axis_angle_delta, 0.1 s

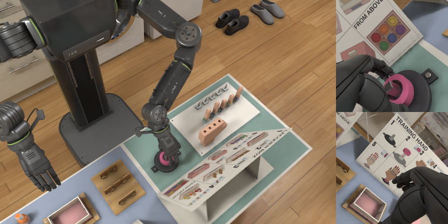R 480 -340 1045, 0 0 -100, 100 0 0, 81, tips 13 -10 103, 18 89 104, 3 90 105, -11 90 102, -24 88 86. L 589 19 837, 0 0 -100, -100 0 0, 46, tips 13 -9 104, 20 -67 105, 5 -68 105, -9 -36 47, -18 -35 43. Base. Camera 921 -295 1880, -39 36 -85, 62 78 4

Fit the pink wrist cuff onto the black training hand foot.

right rotation: -0.67 -0.74 -0.04 0.1
left position: 0.0 0.0 -1.0; rotation: 0.04 -0.98 0.18 0.1; gripper: 3.1; thumb: 0.1 -1.4 -0.2; index: -0.1 0.7 -0.1; middle: 0.0 0.6 -0.2; ring: 0.0 0.0 0.0; little: 0.0 0.0 0.0
base: 0.0 0.0 0.0
